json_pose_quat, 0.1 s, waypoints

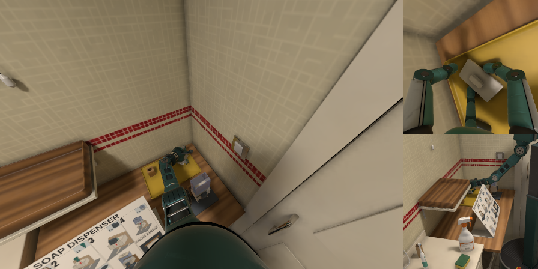R 673 121 30, 49 -20 -85, -79 31 -53, 58, tips 0 -37 153, 32 19 153, -33 19 153. Base. Camera 111 -1 818, 70 -1 -71, -2 -100 0
{"arm": {"position": [0.673, 0.121, 0.030], "rotation": [0.154, -0.538, 0.796, -0.231], "gripper": 0.058, "thumb": [0.000, -0.037, 0.153], "index": [0.032, 0.019, 0.153], "middle": [-0.033, 0.019, 0.153]}, "base": [0.000, 0.000, 0.000]}

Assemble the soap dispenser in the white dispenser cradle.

{"arm": {"rotation": [0.152, -0.537, 0.796, -0.232], "gripper": 0.039, "thumb": [0.000, -0.032, 0.150], "index": [0.023, 0.013, 0.150], "middle": [-0.023, 0.014, 0.150]}}
